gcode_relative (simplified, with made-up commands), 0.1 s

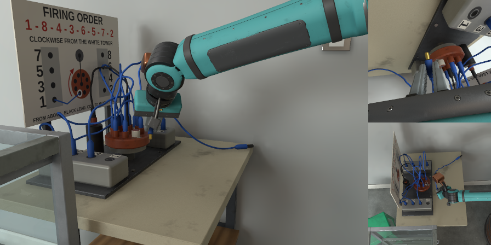R 702 -402 949, 27 -62 -73, 95 30 10, 13. Camera 571 387 1142, 5 -97 -22, -100 -5 0

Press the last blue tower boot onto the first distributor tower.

G91 G1 X10.1 Y-15.8 Z2.6 A-3.8 B-0.6 C1.7 S0.3
